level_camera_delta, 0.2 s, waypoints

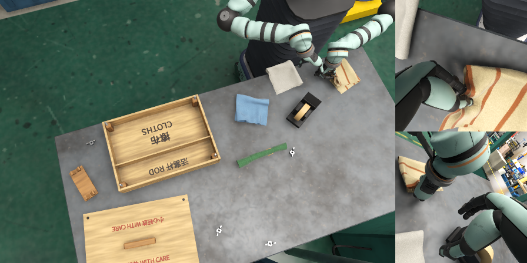R 469 1088 628, 0 100 0, 89 0 -46, 60, tips 13 3 105, 18 76 105, 4 76 105. L 629 1215 670, 72 69 -10, 69 -72 1, 0, tips 13 -31 105, 19 -40 105, 3 -40 105. Base. Camera 2091, 1 95 31, 100 -1 0

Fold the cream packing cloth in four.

R500500500i500499500 L498497500500499502505t500509500i500486502m500484502 B500500500
